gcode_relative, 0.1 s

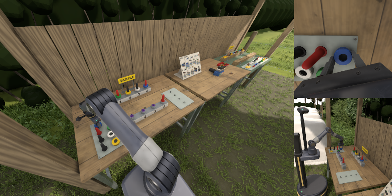R 610 199 880, -1 0 -100, 95 30 0, 55. Base. Camera 12 109 1578, 62 -41 -67, -55 -84 0

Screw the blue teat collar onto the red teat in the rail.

G91 G1 X-0.4 Y-0.8 Z8.5 A0.0 B0.0 C0.0 S45.3
